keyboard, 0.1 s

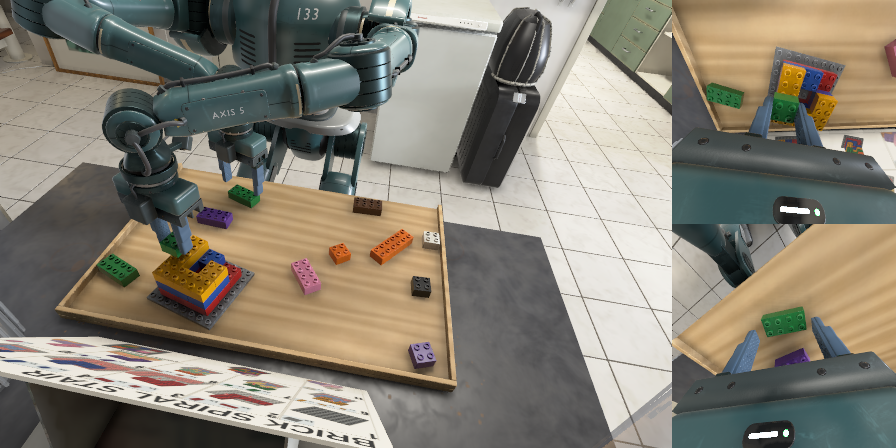R -163 491 631, 0 100 0, 87 0 -49, 74. L -223 441 404, 1 100 0, 91 -1 -41, 31. Base. Camera 549, 6 69 72, 100 -8 0

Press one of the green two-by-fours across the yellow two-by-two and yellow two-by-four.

R> f4 L> d1 f3 x13
